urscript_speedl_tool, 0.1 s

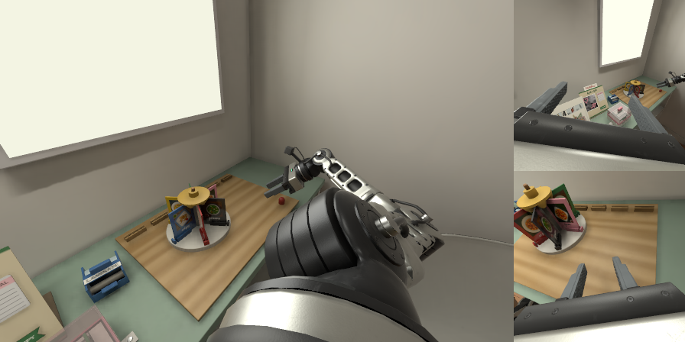R 43 384 575, -79 60 13, 16 0 99, 47. L -329 34 -229, -30 11 95, 94 22 27, 110. Base. Head -70 28. Camera 473, 0 47 88, 100 0 0

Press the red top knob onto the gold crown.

speedl(in_tool([-0.141, 0.087, -0.081, 0.16, 0.03, -0.10]), a=5) # right
rq_move(146) # right
speedl(in_tool([0.000, 0.000, 0.000, 0.00, 0.00, 0.00]), a=5) # left
rq_move(0) # left
set_base([0.000, 0.000, 0.00])
set_head([0.00, 0.00])
